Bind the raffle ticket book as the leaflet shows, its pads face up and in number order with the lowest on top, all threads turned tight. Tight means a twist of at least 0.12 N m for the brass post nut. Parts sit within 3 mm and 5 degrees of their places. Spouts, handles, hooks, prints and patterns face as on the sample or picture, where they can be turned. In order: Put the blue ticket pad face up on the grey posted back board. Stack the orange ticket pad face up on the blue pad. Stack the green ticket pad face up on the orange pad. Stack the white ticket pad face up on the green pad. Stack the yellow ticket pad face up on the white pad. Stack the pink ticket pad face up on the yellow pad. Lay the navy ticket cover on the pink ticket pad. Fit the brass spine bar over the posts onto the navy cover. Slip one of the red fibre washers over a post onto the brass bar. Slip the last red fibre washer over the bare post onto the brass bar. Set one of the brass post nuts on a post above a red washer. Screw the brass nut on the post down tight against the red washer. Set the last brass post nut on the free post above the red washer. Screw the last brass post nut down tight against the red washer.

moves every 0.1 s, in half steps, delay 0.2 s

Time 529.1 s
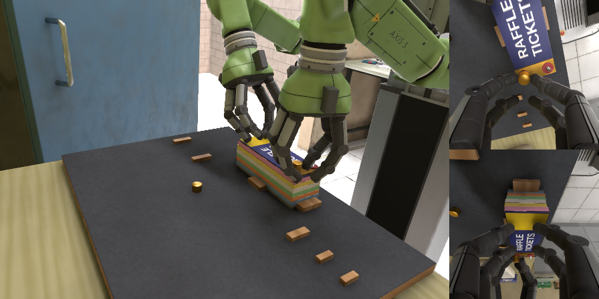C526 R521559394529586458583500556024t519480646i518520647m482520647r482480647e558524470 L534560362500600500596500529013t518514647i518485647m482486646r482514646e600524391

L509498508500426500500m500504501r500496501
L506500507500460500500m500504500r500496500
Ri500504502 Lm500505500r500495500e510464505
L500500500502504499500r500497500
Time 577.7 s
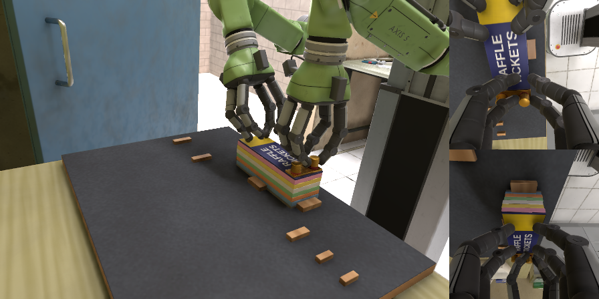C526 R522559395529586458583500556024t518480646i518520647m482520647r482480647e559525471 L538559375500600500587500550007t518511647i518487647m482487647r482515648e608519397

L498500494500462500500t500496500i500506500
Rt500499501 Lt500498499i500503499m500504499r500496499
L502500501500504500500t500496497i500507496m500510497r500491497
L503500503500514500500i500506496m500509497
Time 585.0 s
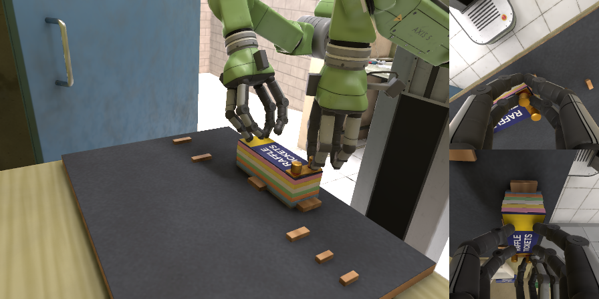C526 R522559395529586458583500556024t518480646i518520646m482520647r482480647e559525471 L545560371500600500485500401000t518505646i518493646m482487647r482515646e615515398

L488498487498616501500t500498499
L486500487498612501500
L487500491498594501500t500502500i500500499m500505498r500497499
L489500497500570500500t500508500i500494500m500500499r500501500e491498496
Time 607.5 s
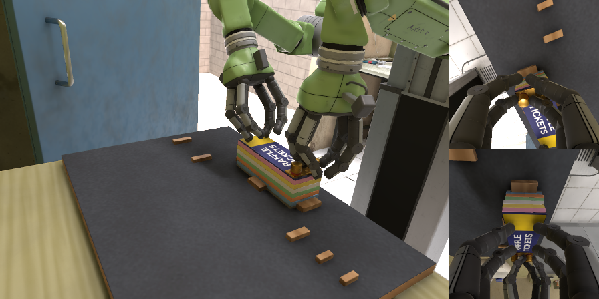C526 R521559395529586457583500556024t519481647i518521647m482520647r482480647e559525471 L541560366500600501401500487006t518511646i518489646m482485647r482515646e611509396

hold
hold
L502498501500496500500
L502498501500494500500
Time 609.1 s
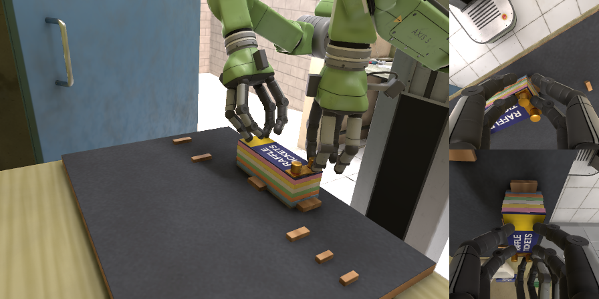C526 R522559395529586458583500556024t518480647i518520647m482520647r482480647e559525471 L545560372500600500508500400018t518517647i518483646m482483646r482518647e614517398

L489500514500390500500t500495500e492504500
L489500512500390500500t500495500i500505500m500505500r500498500e492502500
L486500510500394500500t500495500i500505500m500500499r500500499e489502499
L487498506500410500500t500495500i500505500m500500499e489498499
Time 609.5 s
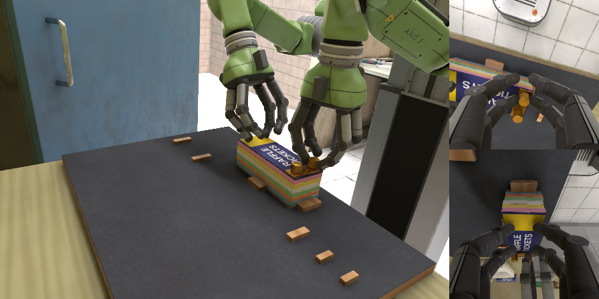C526 R522559395529586458583500556024t518480647i518520647m482520647r482480647e559525471 L543560375500600500579500438009t518512647i518487646m482486647r482515647e613520398

L491500505500432500500t500495500i500505500r500499499
L494498502501464502500t500496500i500505500r500499500
Ri500504501 Lt500499500i500503500
Rt500500499 L502500501500504500500t500497498i500505498m500505499r500494498
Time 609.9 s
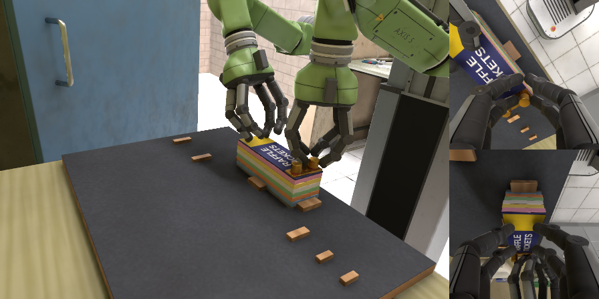C526 R522559395529586458583500556024t518480647i518520647m482520647r482480647e559525471 L541560376500600500600500493000t518507647i518492647m482485646r482516647e611520398

L504500501500514500500t500493496i500509495m500510497r500489496
L506500500500532500500t500491495i500512493m500513495r500486494
L510500499500554500500t500497499i500503498m500503499r500496499
Rt500502500i500498500m500496499r500504499 L513500496500580500500t500498499
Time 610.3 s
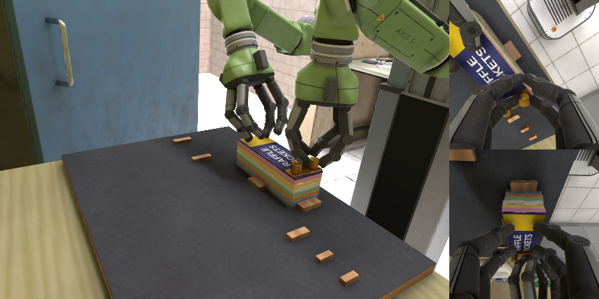C526 R522559395529586458583500556024t518480646i518520646m482520647r482480647e559525471 L541560376500600500599500487000t518505646i518493646m482487646r482514646e611520398

Rt500506499i500491498m500490497r500510497 L514500492500600500500
Rt500510497i500484495m500484494r500516494 L514500490500608500500t500498499
Rt500509497m500487495 L511500488500610500500
Rt500504499i500493498m500497499r500504499 L508500485500610500500
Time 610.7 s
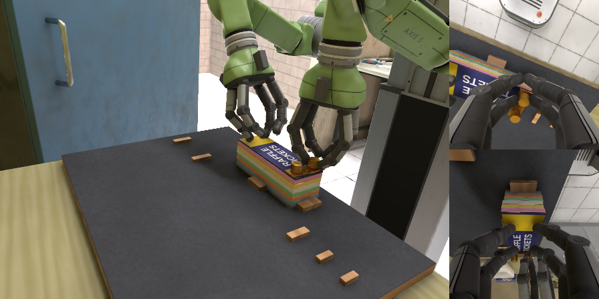C526 R522559395529586458583500556019t518483645i518518645m482514645r482486645e559525471 L544560375500600500573500431000t518506646i518493646m482486646r482515647e614518399

Rt500492503i500512504m500513504r500487504 L506500484498610501500
Rt501489505 L504500484498610501500
Rt501487505 L502498485500610500500i500503499
Rt501488504i500510503 L496498485500610500500
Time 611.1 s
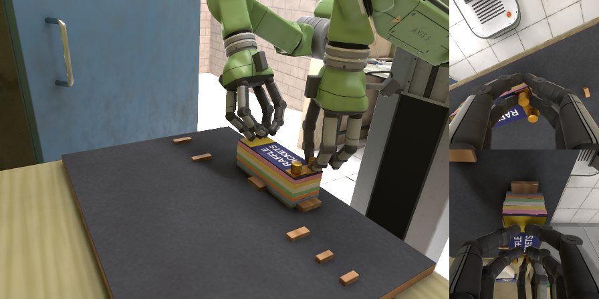C526 R521559395529586457583500556007t518487644i518510643m482512644r482488644e559525471 L545560371500600500499500400000t518506646i518493646m482486646r482514646e615514398

Rt501488504i500508503m500502501r500498501 L489500484498610501500
Rt501489503 L488500487498610501500r500496498
Ri500507502e500500500 L486500489500606500500t500498499e488492493
Rt501491502 L486502496500590500500t500502499i500500499m500503499r500499499e488496493
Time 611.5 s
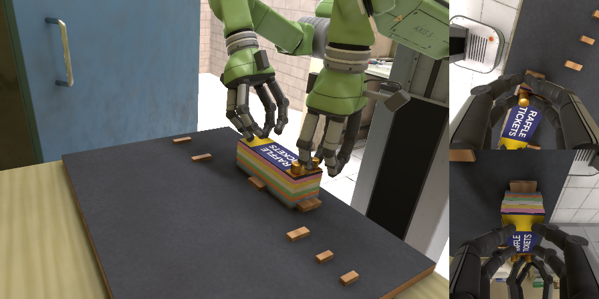C526 R522559395529586457583500556021t518481646i518518646m482520646r482480646e559525471 L544560368500600500426500432000t518506646i518493646m482485646r482513646e614510397

Rt501492502i500506502e501498502 L488502501500568500500t500508500i500494500m500499500r500502500e489504497
L493502504500538500500t500511500i500490500m500497500r500504500e493506498
Ri500505502 L497500503t500509501i500491501e496504499
Lm500498500e498500499
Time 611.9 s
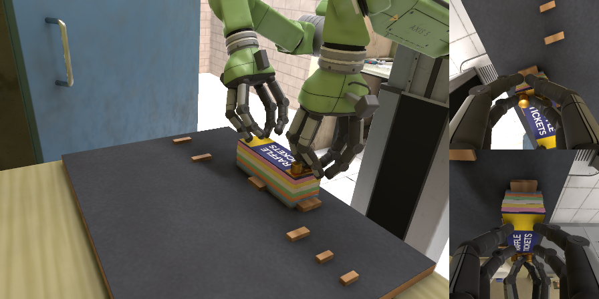C526 R522559395529586457583500556025t519479647i518520646m482520647r482480647e559525471 L541560366500600500401500486003t518510646i518490646m482485646r482515646e611509396

hold
Rt500494502
Rt500494501 L502498501500492500500
Rt500495501 L505498503500478500500
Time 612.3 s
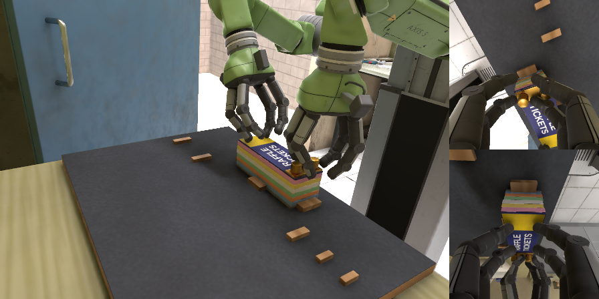C526 R522559395529586457583500556026t519478647i518520646m482520647r482480647e559525471 L541560367500600500401500488017t518517647i518483646m482483646r482517646e611509396

L505498503500462500500
L507500504500448500500
Rt501497501 L509500504500440500500r500501501
Rt501498501i500505502 L509502504499438498500r500503502
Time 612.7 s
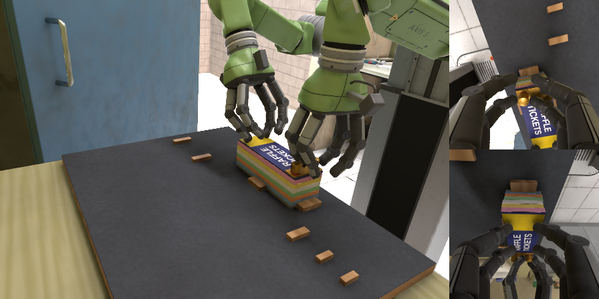C526 R522559395529586457583500556027t518477647i518520646m482520647r482480647e559525471 L542560367500600500405500468017t518517647i518483647m482482646r482515645e612510396

Rt501499501 L509502504499436498500
L508502506500436500500r500504502
Rt501499501 L506502507502442499500t500495500i500505500m500505500r500503501
Rt501500501i500504502 L504500507502454499500r500501500
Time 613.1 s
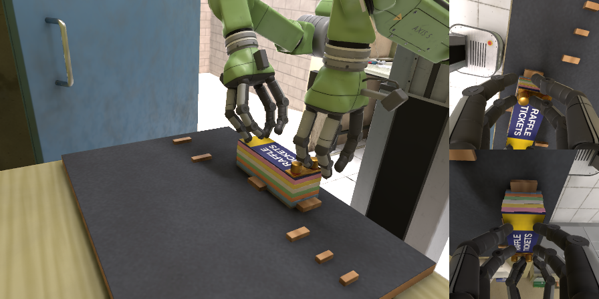C526 R522558395529586457583500556027t518478647i518520647m482520647r482480647e559525471 L544560368500600500430500429017t518517647i518483647m482482646r482516646e613512397

Rt501500500 L502500506500472500500t500495500i500505500
Lt500495500i500505500m500499500
Lt500495500i500505500m500499500
Rt500501500i500503501 L500500500500502500500t500495500i500505500
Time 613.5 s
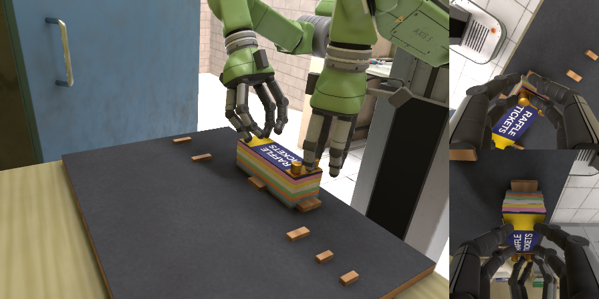C526 R522558395529586457583500556026t519478647i518521647m482520647r482480647e559524471 L544560369500600500453500412008t518512647i518488647m482485647r482517647e614515398

L502500499500504500500t500495500i500505500
Lt500498499i500504499m500505499r500496499
Rt500501500 L500500500500502500500t500490495i500515493m500518493r500483494
Rt500502499i500502501 L500500500500502500500t500481489i500528483m500530485r500470486
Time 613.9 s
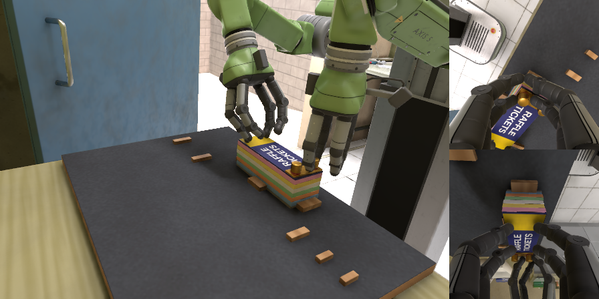C526 R521558395529586457583500556026t519479647i518521647m482520647r482480647e559524471 L544560369500600500451500413000t518506647i518492647m482484647r482517647e614515398

L500500500500504500500t500486493i500520489m500522490r500480491
Ri500502501 Lt500494498i500509496m500511496r500491497
L500498500500502500500t500499499i500502498m500505498r500497499
L500498500500502500500t500500499
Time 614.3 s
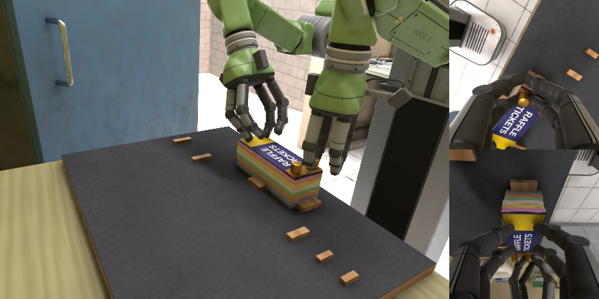C526 R522559395529586457583500556024t518480646i518521646m482520647r482480647e559524471 L544560369500600500449500414000t518505646i518494646m482487646r482513646e614515397

Ri500502502 L500500500500504500500i500502499
Li500503499m500506498
L500500500500502500500
L500500500500502500500
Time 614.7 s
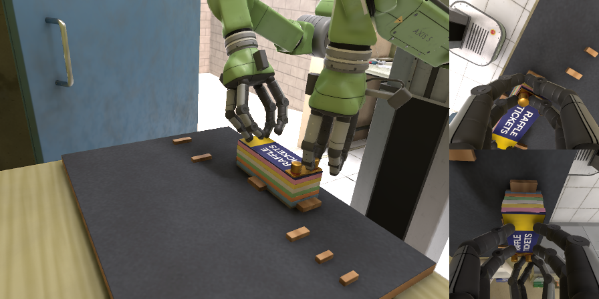C526 R522559395529586458583500556024t518480646i518520646m482520647r482480647e559524471 L544560369500600501448500415000t518507646i518493646m482486647r482514646e614514397

L500500500500508500500t500498499
L499500498500518500500
Rt500500501 L499500496500528500500
L497500497500538500500
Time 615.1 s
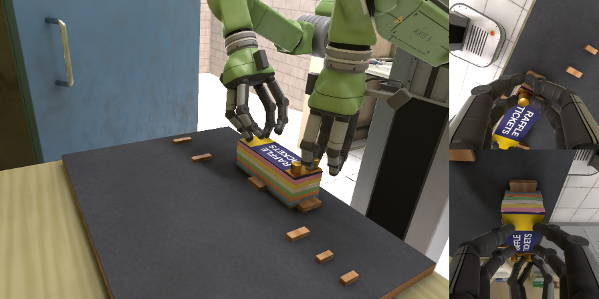C526 R522559395529586458583500556023t518480646i518520647m482520647r482480647e559524471 L544560369500600501444500417000t518507646i518493646m482485647r482514646e613514397

L496500495498544501500
L494500495498546501500
L493502498500546500500
L492502500502546499500
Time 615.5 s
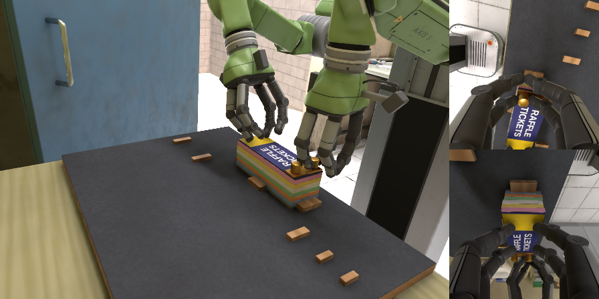C526 R522559395529586458583500556023t518481647i518520647m482520647r482480647e559524471 L543560367500600500423500437000t518507646i518493646m482485647r482513646e613513397

L492502500499546498500
L492502500499548498500
L492502502499542498500
Rt501499500 L494502502500534500500
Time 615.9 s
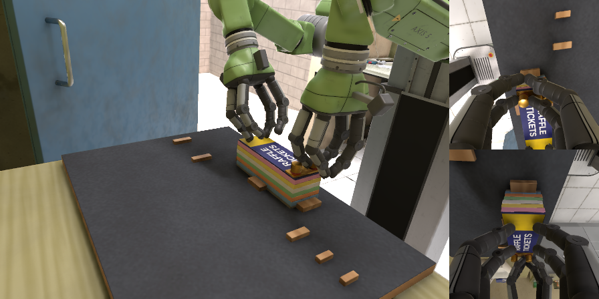C526 R522559395529586458583500556023t518481647i518520647m482520647r482480647e559524471 L542560367500600500406499466000t518507646i518493646m482486647r482513646e612511396

Ri500502501 L496500501500522500500i500504499
Lt500497500
L499500502500502500500t500497499
Rt500498500 Lt500497499
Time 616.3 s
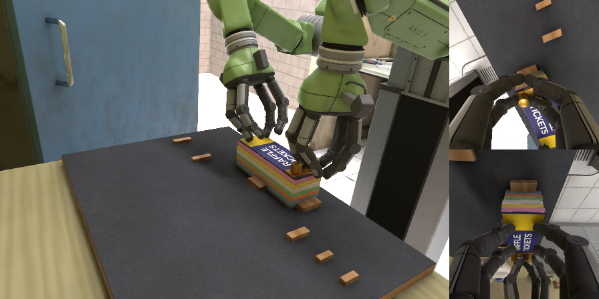C526 R522559395529586458583500556023t519481647i518520647m482520647r482480647e559524471 L541560367500600500401500487000t518507646i518494646m482486647r482514646e611510396

hold
L500500500t500498499i500503498
Lt500502500i500499499m500503499r500498499
Lt500509500i500492500m500499499r500502500
Lt500513501i500487501m500495500r500505501
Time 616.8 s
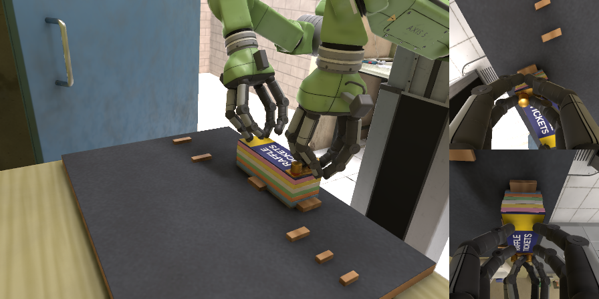C526 R522559395529586458583500556024t519480646i518520646m482520647r482480647e559524471 L541560367500600500401500488000t518506646i518493646m482486647r482514646e611510396

hold
Lm500496500r500504500
Li500497500m500498500r500503500
hold
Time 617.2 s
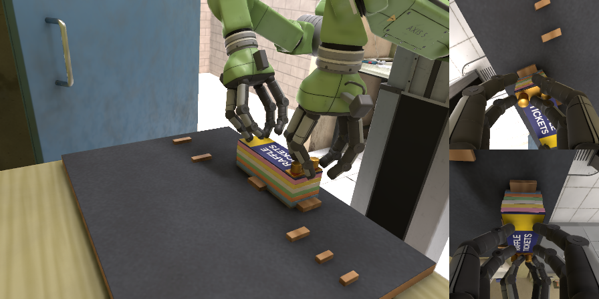C526 R522559395529586458583500556024t518480646i518520646m482520647r482480647e559524471 L541560367500600500401500488020t518519647i518482647m482482647r482517647e611510396

Lr500501500
Ri500503502
hold
Rt500498501
hold
L501500502500498500500t500498500i500502500m500502500r500498500
L504498501500482500500t500495498i500506498m500506498r500494498
L507496502500464500500t500489496i500515495m500515495r500485495
L509498504500446500500t500484493i500523490m500522491r500478491
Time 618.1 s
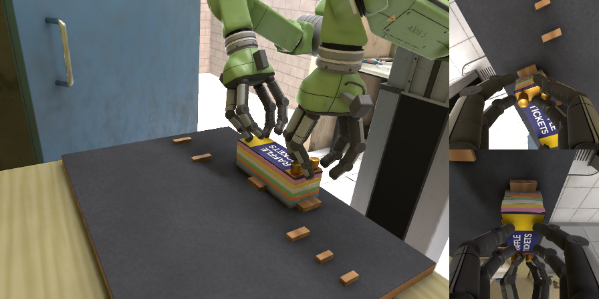C526 R522559395529586458583500556024t518480646i518520647m482520647r482480647e559524471 L541560367500600500401500487023t518519647i518481647m482480646r482519646e611510396

L509500504500432500500t500503502i500497502m500498502r500503502
Rt500499501 L510498505500426500500t500508503i500490504m500496502r500505502
L510500507500428500500t500505503i500493504r500505502
L509502508502438499500t500497501i500501502m500499500r500503501
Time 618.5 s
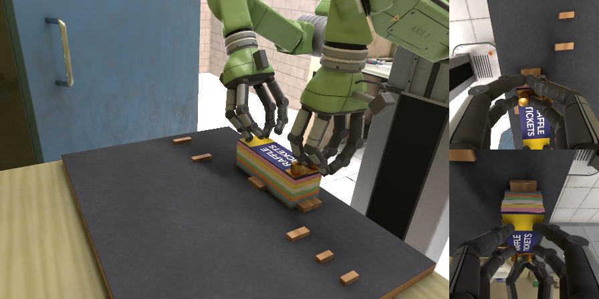C526 R522559395529586458583500556024t518480647i518520647m482520647r482480647e559524471 L543560367500600500413500452000t518509643i518495642m482485645r482513645e612512397

L504502507502454499500t500496501
L503500503499476498500t500496500i500504500
Lt500495500i500505500
L500500500t500494500i500505500
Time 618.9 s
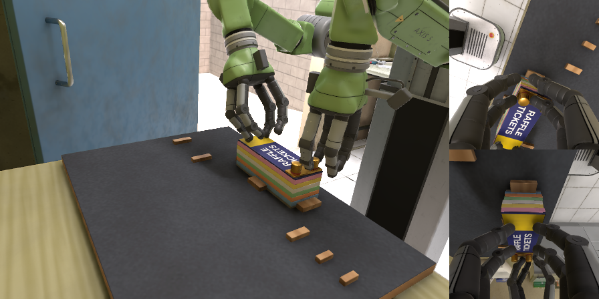C526 R522559395529586458583500556024t518480647i518520647m482520647r482480647e559524471 L544560369499600500443500418008t518512647i518488647m482483647r482517647e614515397

L500500500500502500500t500495500i500505500
Lt500497499i500504498m500505499r500496499
Ri500503501 L501500502500502500500t500488494i500518491m500520493r500481493
L500500500500504500500t500497499i500503499m500505500r500496500
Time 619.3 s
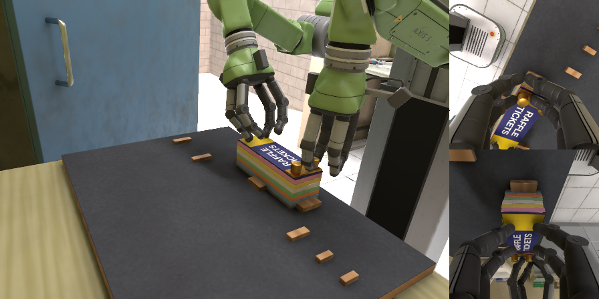C526 R522559395529586458583500556024t518480647i518520647m482520647r482480647e559524471 L544560369500600500445500416000t518507647i518493647m482483647r482517647e613515397

L500500500t500497498i500504498m500504498r500497499
Rt501498500 Lt500497499i500504498m500504498
hold
L500500500500502500500t500497499
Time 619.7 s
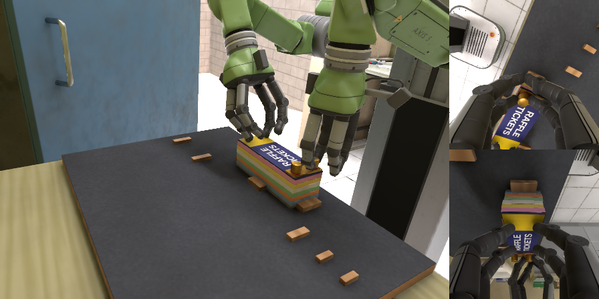C526 R522559395529586457583500556024t518480647i518520647m482520647r482480647e559524471 L544560369500600500444500417000t518506646i518494647m482485647r482514646e613515397

hold
L500500500500502500500
Li500504498
Rt500498501 L500500500500502500500t500498498
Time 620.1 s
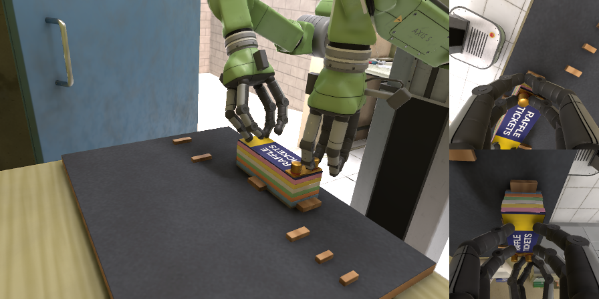C526 R522559395529586457583500556024t519480646i518520646m482520647r482480647e559524471 L544560369500600500443500418000t518506647i518494646m482485646r482514646e613515397

hold
hold
hold
Ri500503502
hold
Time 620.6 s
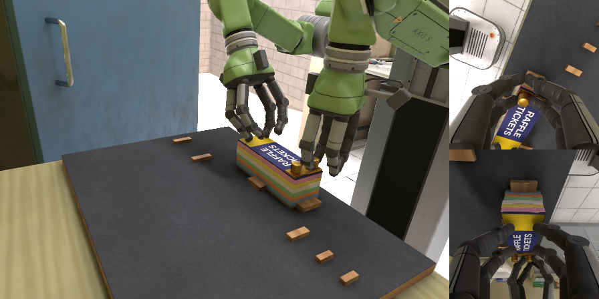C526 R522559395529586457583500556024t519480647i518520647m482520647r482480647e559524471 L544560369500600500442500419000t518507646i518494646m482485646r482514646e613515397

hold
Lt500501500i500500499m500503500r500499500
Rt500499501 L501498502500498500500t500507500i500493500m500501500r500501500
L502498501500494500500t500511501i500488501m500498501r500503501
L502500501500488500500m500498500r500503501
Rt500499500 L503500503500474500500r500503501
L502500508500456500500r500502500e505502503
L503500512500434500500r500501500
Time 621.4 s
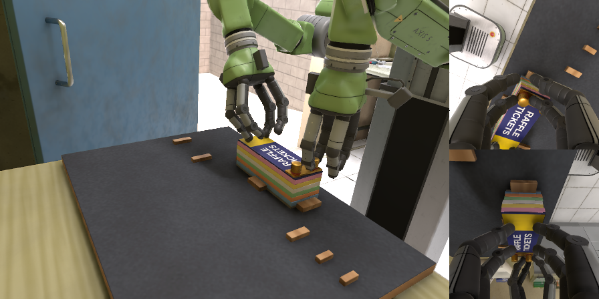C526 R522559395529586457583500556024t519480647i518520647m482520647r482480647e559524471 L544560369500600500446500416015t518516647i518485646m482483647r482516646e613515397

L504498513500418500500t500499500i500501500
L502498514500412500500i500501500
L500500515500410500500
Ri500504501 L498500513500410500500
